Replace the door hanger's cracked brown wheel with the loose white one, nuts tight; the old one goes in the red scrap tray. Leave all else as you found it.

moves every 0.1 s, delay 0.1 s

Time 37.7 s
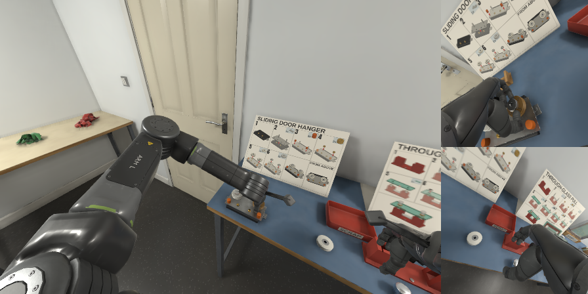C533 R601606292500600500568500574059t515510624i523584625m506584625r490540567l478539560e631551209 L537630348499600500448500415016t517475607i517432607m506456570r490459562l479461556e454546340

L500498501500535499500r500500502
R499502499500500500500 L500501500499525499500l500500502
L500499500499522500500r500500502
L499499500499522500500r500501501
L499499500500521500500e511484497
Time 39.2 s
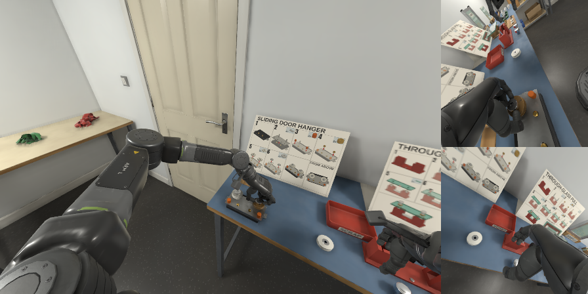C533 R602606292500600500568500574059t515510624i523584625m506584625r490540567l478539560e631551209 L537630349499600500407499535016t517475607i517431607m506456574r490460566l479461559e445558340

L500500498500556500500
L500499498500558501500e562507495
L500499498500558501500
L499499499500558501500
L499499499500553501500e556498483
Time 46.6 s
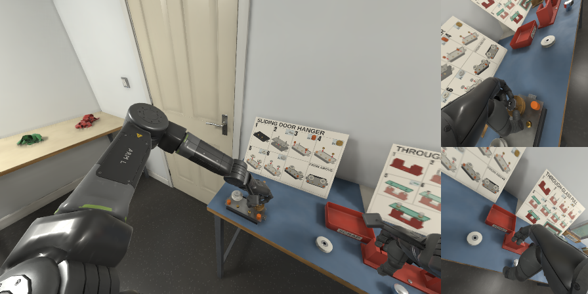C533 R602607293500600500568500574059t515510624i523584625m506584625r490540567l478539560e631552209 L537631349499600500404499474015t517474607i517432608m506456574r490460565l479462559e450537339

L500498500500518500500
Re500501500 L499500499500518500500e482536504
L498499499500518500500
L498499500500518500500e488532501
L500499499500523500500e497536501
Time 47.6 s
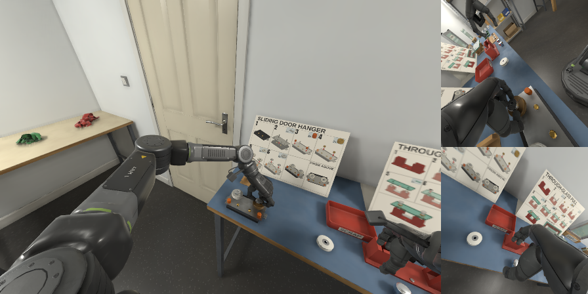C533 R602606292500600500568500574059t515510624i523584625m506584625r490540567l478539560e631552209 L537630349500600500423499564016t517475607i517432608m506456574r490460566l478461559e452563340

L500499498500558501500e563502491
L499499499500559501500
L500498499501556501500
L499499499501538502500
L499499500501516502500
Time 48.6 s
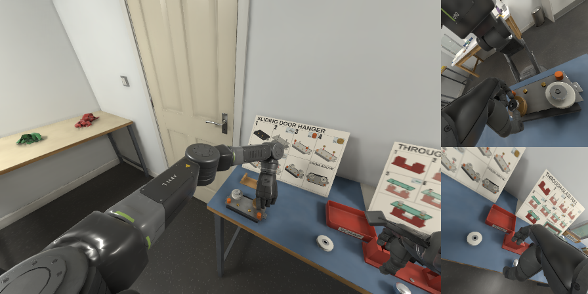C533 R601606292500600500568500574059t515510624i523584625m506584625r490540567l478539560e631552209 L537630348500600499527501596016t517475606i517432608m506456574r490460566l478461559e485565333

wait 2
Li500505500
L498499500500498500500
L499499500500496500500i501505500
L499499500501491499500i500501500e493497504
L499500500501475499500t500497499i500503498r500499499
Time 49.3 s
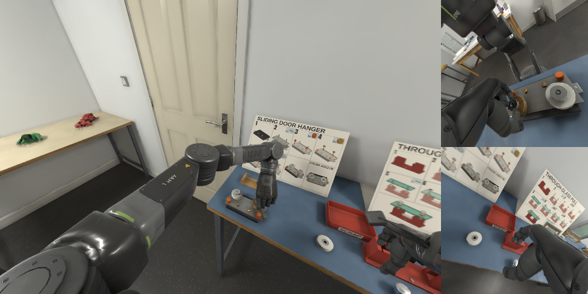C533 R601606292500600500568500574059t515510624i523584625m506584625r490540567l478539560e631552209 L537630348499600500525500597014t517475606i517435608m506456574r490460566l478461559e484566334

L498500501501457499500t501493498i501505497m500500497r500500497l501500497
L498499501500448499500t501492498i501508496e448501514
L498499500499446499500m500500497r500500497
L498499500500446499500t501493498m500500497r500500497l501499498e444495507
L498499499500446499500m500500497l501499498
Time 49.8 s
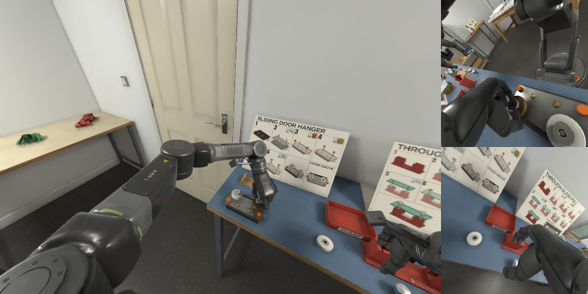C533 R601606292500600500568500574059t515510624i523584625m506584625r490540567l478539560e631552209 L538630349499600501456499590011t517472606i518436607m506456571r490460563l479461557e464565339

L498498499500448499500m500500497r500500497l500500498e454487501
L499498499500451498500m500500497r500500497l500500498
L499499499500459498500e478473499
L499499499500468499500m500500497r500499497l500499498
L499499499500473500500
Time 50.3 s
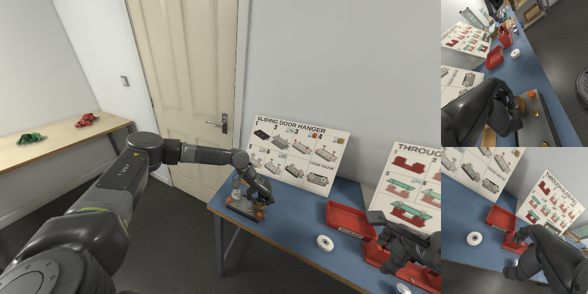C533 R602606292500600500568500574059t515510624i523584625m506584625r490540567l478539560e631552209 L537630349500600500403500524010t517471606i518436607m506456566r490460559l479460554e444557339

Re500501501 L499499499501474500500t501495498m500500497l500499498e504471499
L499499499501475499500t501498499i501505499m500499498r500499499e509469499
L499499499500476499500t501499499i501504499m500499499r500498500
L499499499499476500500i501505499m500499501
L499499499500476500500t501498498i501506497m500500501
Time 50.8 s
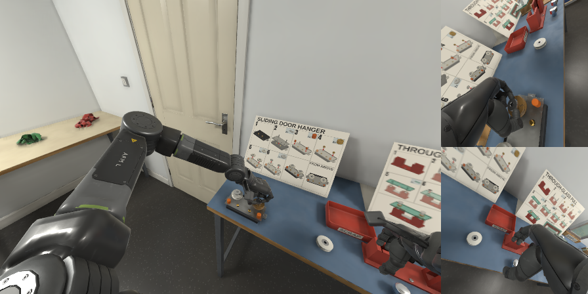C533 R602607293500600500568500574059t515510624i523584625m506584625r490540567l478539560e631552209 L537631349500600500402500479011t517472606i518435608m506455563r490459557l478459551e445544339

L499499499500475500500t501496499i501507497r499499499e500510501
L499499499500466500500t500496498i501508496m500500499
L499498500501455500500
L499498500501448499500t500495498e525517503
Re500500500 L499498500501447499500t500494498i501509497
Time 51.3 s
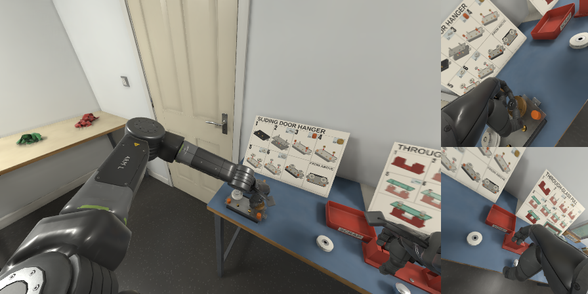C533 R602606292500600500568500574059t515510624i523584625m506584625r490540567l478539560e631552209 L537630349499600500428499430011t517472606i518435608m506455563r490457556l478459551e447550340

L499498499500446500500
L499498499500445500500e546510497
L499500499500446500500t501494497
L499498498500446501500e544514492
L499498498500445501500
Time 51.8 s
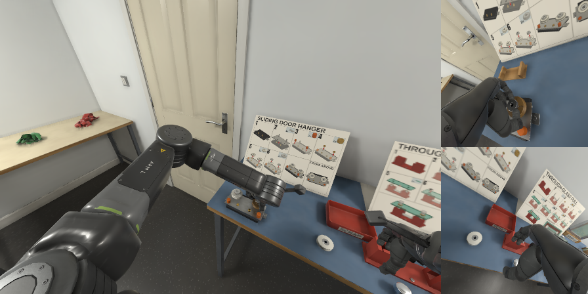C533 R601606292500600500568500574059t515510624i523584625m506584625r490540567l478539560e631552209 L537629349501600500515500401011t517472607i517436608m506455563r490457556l478459551e467555339

L499499498499446500500e539512488
L499499498499445500500e538499487
L499498498499447500500e533497488
L499498498500463500500
L499499498500484500500
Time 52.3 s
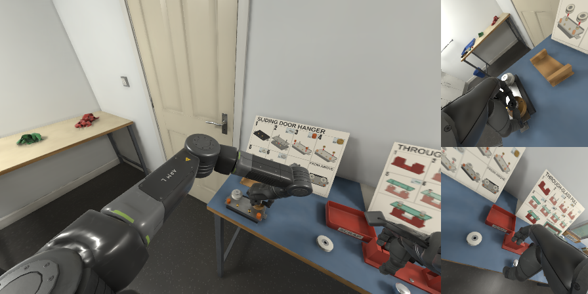C533 R601606292500600500568500574059t515510624i523584625m506584625r490540567l478539560e631552209 L537630348500600500590500456011t518471606i517436608m506455563r490457556l478459551e486559334

L499499499
hold
Lt500495498i501507497
L499499499500501500500t500498499i501503499
L499499499500502500500t500501500i500499500
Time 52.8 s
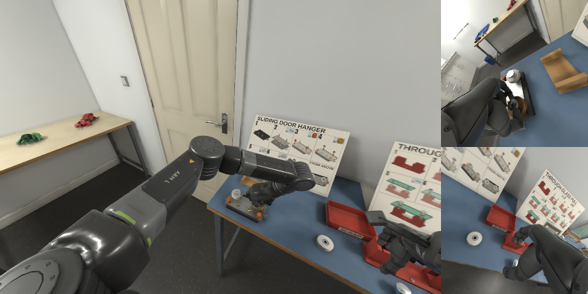C533 R601606292500600500568500574059t515510624i523584625m506584625r490540567l478539560e631552209 L537630348500600500595500469011t518471606i517436608m506455563r490457556l478459551e487559333

L499499499500506500500
L499499500500512500500t500502500i500499500
L498499500500528500500t500503500i500499500
L498499500500545500500t499503500i499498499e479483509
L498498500500554500500
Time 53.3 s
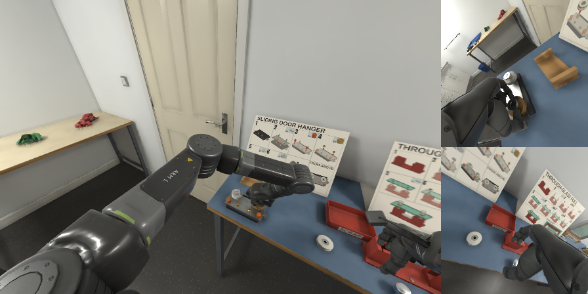C533 R601606292500600500568500574059t515510624i523584625m506584625r490540567l478539560e631552209 L537630348500600500587500450014t518474607i517433609m506455563r490457556l478459551e485558334

L499498500500557500500t499500500e467479510
L499499500500557500500i500499500m500501505r500500503l501502502
L499499500500557500500m500500506r500502506l501502505e458483508
L499500500500558500500m500500506r500501504l501502505
L499499501500558500500m500500506r501503504e452490504
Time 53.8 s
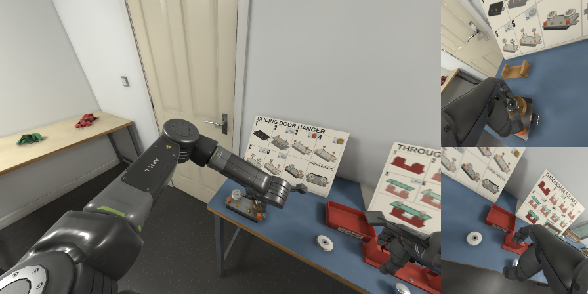C533 R601606292500600500568500574059t515510624i523584625m506584625r490540567l478539560e631552209 L537630349500600500504500400016t517475607i517431608m506456567r490458559l479460553e468548339

L498499501499557500500m500501505r500502504l500500502
L499499500499556500500m500501504l500500502e464488498
L499498500500546499500r500500502
L500498501500532499500r500499502l500500502
L500499501500524499500e502483497
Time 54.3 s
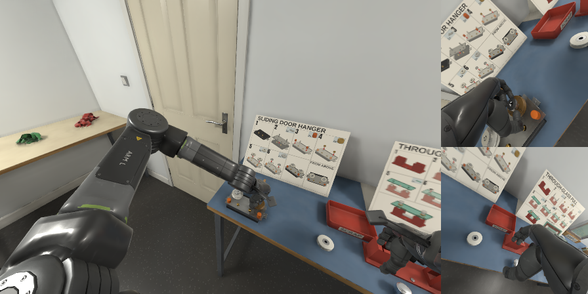C533 R602606292500600500568500574059t515510624i523584625m506584625r490540567l478539560e631551209 L537630348499600500419499441016t517475607i517431608m506457574r490460565l478461558e449542339

L500499500499521500500
L499499500499521500500e513478496
L499498500500520500500i500501500e511485497
L500499500501517500500
L500499500500516500500
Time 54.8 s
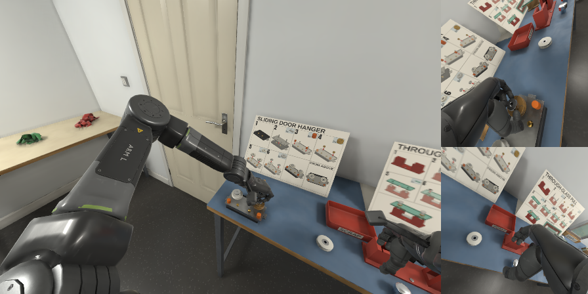C533 R602606293500600500568500574059t515510624i523584625m506584625r490540567l478539560e631552209 L537630349500600500403500478016t517475607i517431608m506457574r490460566l478461559e452533338

L499499499500516500500
L498499500500516500500e479537506
L499499499500515500500
L499500499500515500500e491530502
L500498499500517500500e495528501
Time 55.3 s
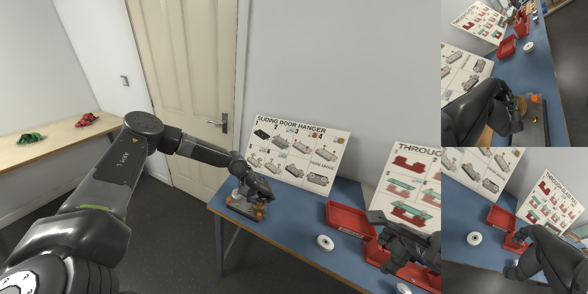C533 R601606292500600500568500574059t515510624i523584625m506584625r490540567l478539560e631551209 L537629349499600500400499505016t517475607i517432608m506457574r490460566l478461559e445545339

L500499500500527500500e500539500
L500499500500539500500e511546499
L499500500500548500500
L499500499500554500500
L501499498500558500500
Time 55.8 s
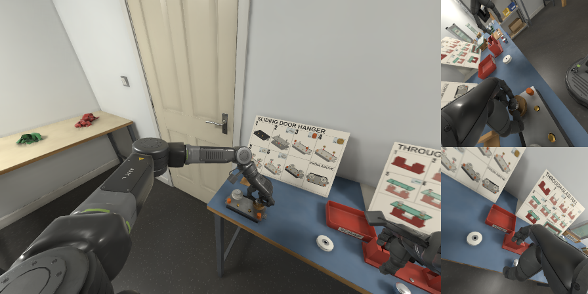C533 R602606292500600500568500574059t515510624i523584625m506584625r490540567l478539560e631552209 L537630349500600500418500557015t517475607i517432608m506457574r490460566l478461559e449565339

L500499498500558501500
L500498498500558501500e566494489
L499498499501558501500i500499500
L499498499501547501500
L499498499501525502500
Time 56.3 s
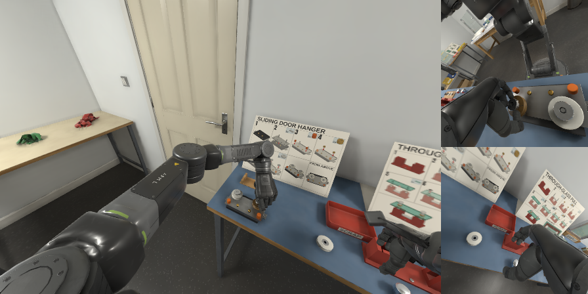C533 R601606292500600500568500574059t515510624i523584625m506584625r490540567l478539560e631552209 L537630348501600499506501600015t517475607i517432608m506457574r490460566l478461559e478566335

hold
L498498501
hold
hold
L499499500500499500500t500497500i500503500
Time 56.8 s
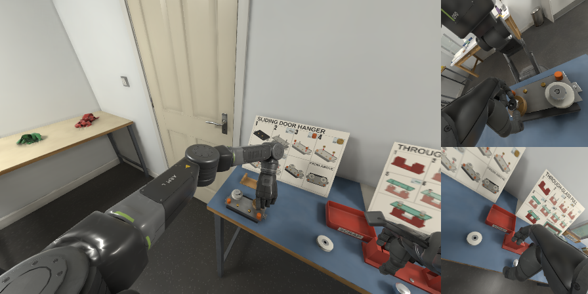C533 R601606292500600500568500574059t515510624i523584625m506584625r490540567l478539560e631552209 L537630348500600500528500596016t517475607i517431608m506457574r490460566l478461559e485566333

L499499500500498500500t501495500i501505500
L499499499500496499500i501505500
L499499499500491499500t500501500i500501500
L498500500501475500500t500499498i500503498m500500499r500500499e478499509
L498500500501458500500t500495497i501505497m500500497r500500497l501499498
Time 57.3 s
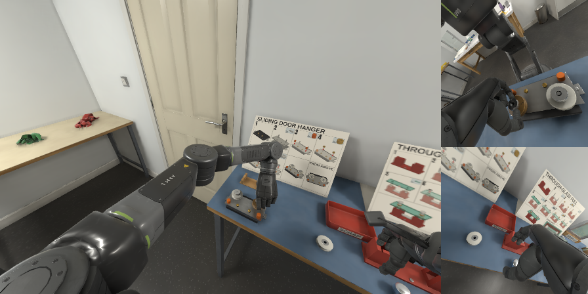C533 R601606292500600500568500574059t515510624i523584625m506584625r490540567l478539560e631552209 L537630348500600500521500598012t517473607i518434608m506457574r490460566l478461559e483566334

L498499501500448499500t500492497i501507497e446499514
L498498501500445499500t501493498m500500497r500500497l501499497
L498498500500445499500t501492498i501507498m500500497r500500497
L499498500500445499500m500500497l500500498e445493503
L499498500500447498500m500500497r500500497l500500498
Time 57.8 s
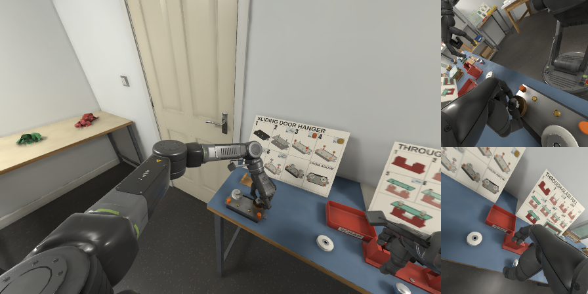C533 R601606292500600500568500574059t515510624i523584625m506584625r490540567l478539560e631552209 L537630349499600501440499580010t516471606i518435607m506457570r490460562l479460556e458565339

L499498499501449498500t502493497m500500497l500500498e465477500
L499498499501457499500
L499498499500466499500m500500497r500499497l500499498e488472499
L499499499500471499500
L499499499500472499500e497481499
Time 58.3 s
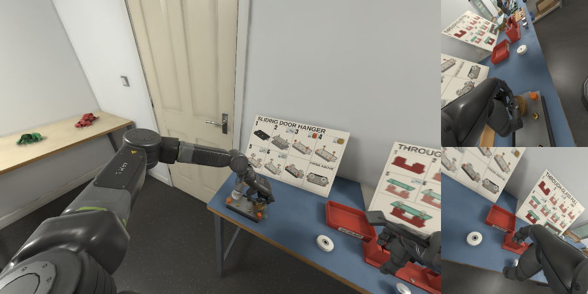C533 R602606292500600500568500574059t515510624i523584625m506584625r490540567l478539560e631552209 L537630349499600500401499511010t517471606i518435608m507456566r490459559l478460553e443555339

L499499498500472499500i501508497m500499498r500499498l500499498e497499500
Re500500500 L499498498500471500500e495512500
L500498499501471500500
L500498499501468500500
L500498499501460500500
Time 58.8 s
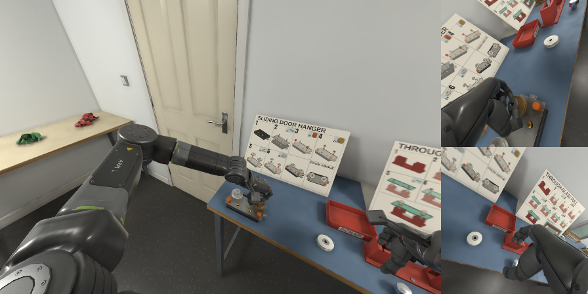C533 R602605292500600500568500574059t515510624i523584625m506584625r490540567l478539560e631551209 L537630349499600500408499462010t517471606i517435608m507455563r490458556l478458551e440554339

L500498499500453500500
L500498500501449499500e532512502
L500498500501446499500
L500497500501445500500e548511499
L500498499500445501500
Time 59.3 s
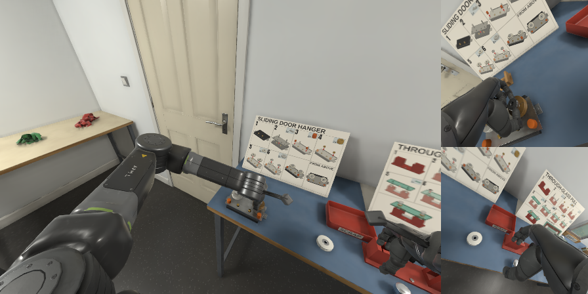C533 R602606293500600500568500574059t515510624i523584625m506584625r490540567l478539560e631551209 L537630349501600500464500407010t517471606i517435608m507455563r490458556l478458551e452561340

L500498499500446501500e547511494
L499498499500445501500e546509491
L499498498500445501500e546495490
L499498498499446501500e544482490
L499498499499446501500e542479488
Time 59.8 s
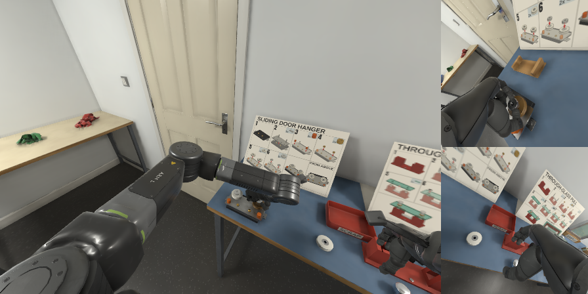C533 R602606293500600500568500574059t515510624i523584625m506584625r490540567l478539560e631551209 L537630349501600500557500418010t517471606i517435608m507455563r490458556l478458551e475565337

L499498499500450501500
L499497499500468500500e517499493
hold
L499498499499498500500
hold
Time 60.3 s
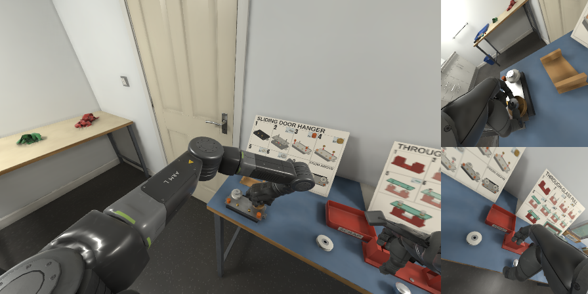C533 R601606292500600500568500574059t515510624i523584625m506584625r490540567l478539560e630551209 L537630348500600501595500469010t517471606i517435608m507455563r490458556l478458551e486560333

hold
L499498499499501500500t501495498i501506497r500499500
L499498500500503500500t500499499i500502499
L499498500500507500500t500501500i500499500r500501500
L499498500500514500500t500502500i500499500r500501500
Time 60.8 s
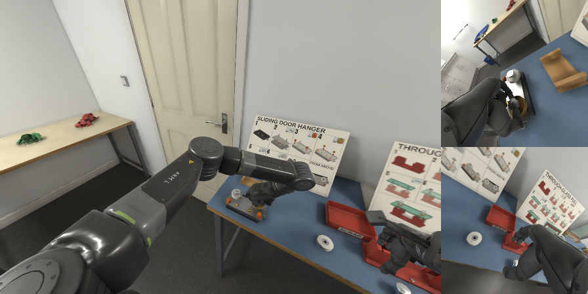C533 R601606292500600500568500574059t515510624i523584625m506584625r490540567l478539560e631551209 L537629348500600500595500468011t518471606i517435608m507455563r490457556l478458551e487560333

L498498500500531500500t500503500i500499500
L498499500500548500500t499503500i500498500e476484510
L498500500500556500500t499502500
L498499500500557500500m500500501e466481510
L499499500500558500500i500499499m500501505r500501504l500501501
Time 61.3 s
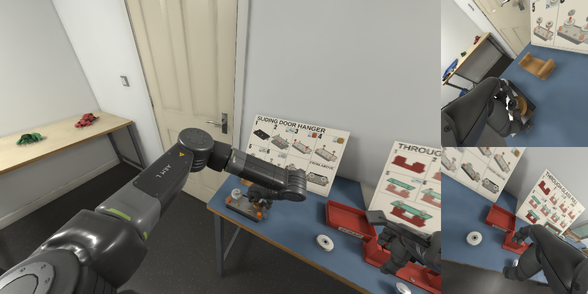C533 R601606292500600500568500574059t515510624i523584625m506584625r490540567l478539560e631551209 L537629349500600500558500419016t517475606i517432609m507455563r490458556l478458551e478554337

L499499500500558500500i500500499m500501506l501502505e455485508
L498500499500558501500m500500506r500501507l500502504
L499499500500557500500m500500506l501502506e453489503
L499499500500558500500m500500505r500500504
Re500502500 L499499500499555500500m500500504l501500504e466486498
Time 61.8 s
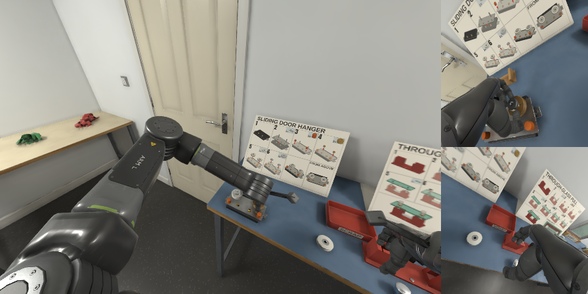C533 R602606292500600500568500574059t515510624i523584625m506584625r490540567l478539560e631551209 L537629349499600500459500409016t517475606i517431608m507456570r491460563l478461555e456547340

L499499501499544500500r500500502l500500502
L500498501499531499500
L500500500499524499500
L500499500500522499500e508481497
L499499500500522500500e510481497
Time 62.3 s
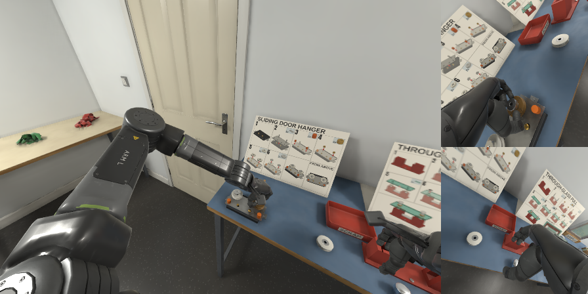C533 R602606293500600500568500574059t515510624i523584625m506584625r490540567l478539560e631552209 L537630349499600500409499459016t517475606i517431608m506456574r491460565l479461559e447541339

L499498501500520500500e506493499
L500498500500519500500
L500499499500519500500e486528504
L499500499500519500500
L498500500500519500500e484536502
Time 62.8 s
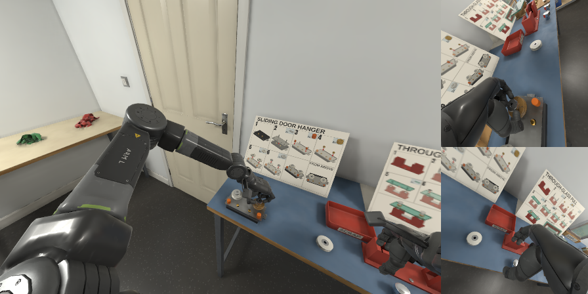C533 R602606293500600500568500574059t515510624i523584625m506584625r490540567l478539560e631552209 L538630349500600500400500493016t517475606i517431608m506456574r491460565l479461559e447541339

L499498500500519500500
L499499499500526500500e497538500
L500500499500537500500
L499500499500547500500
L501498499500553500500
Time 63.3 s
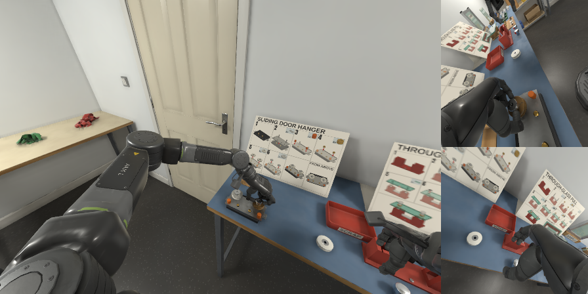C533 R602606292500600500568500574059t515510624i523584625m506584625r490540567l478539560e631552209 L537630349499600500407499537016t517475606i517431608m506456574r491460565l479461559e445560340

L500499499500557500500
L500499498500558500500e560505495
L500499498500558501500
L500498499501558501500
L499498499501552501500e554496484
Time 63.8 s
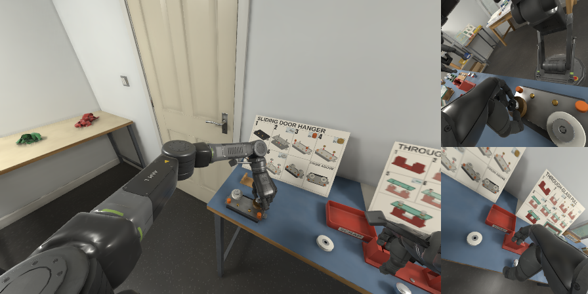C533 R601606292500600500568500574059t515510624i523584625m506584625r490540567l478539560e631552209 L537630348501600499490501600016t517475606i517431608m506456574r491460565l479461559e477566336

L499498499501531502500
hold
Lt500499500
L497499501501500500500
hold
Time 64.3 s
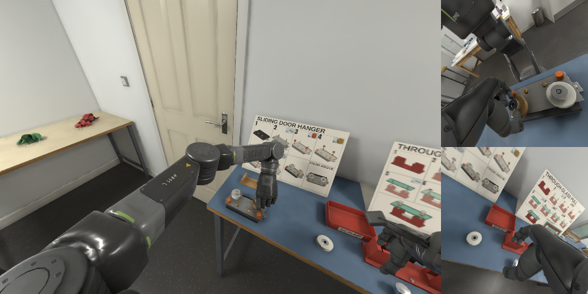C533 R601606292500600500568500574059t515510624i523584625m506584625r490540567l478539560e631552209 L537630348500600499528501596016t517475606i517431608m506456574r491460565l479461559e485565333

Lt501499500
Lt501500500i500504500
L499499500501499500500i500505500
L499499500501498500500
L499499500500496500500i501505500
